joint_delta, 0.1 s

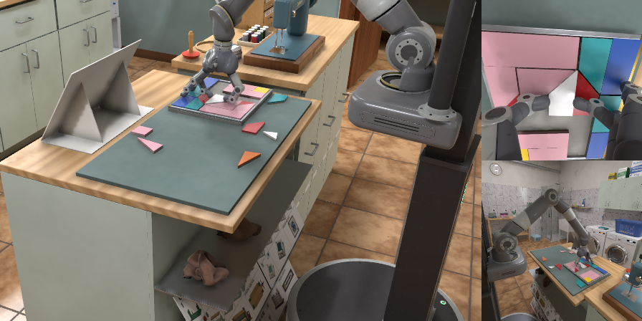R joints -9 44 -14 97 5 44 -33, 651 -19 40, 6 1 -100, 99 12 6, 38, tips 0 -32 158, 30 110 168, 0 29 160, -30 110 168. Torso joints 780. Base. Camera -215 1496 756, 40 -78 -48, -88 -48 5

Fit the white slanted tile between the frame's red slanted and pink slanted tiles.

R500500500501501499500502t500498500i500500499m500502500r500500500 B500500500
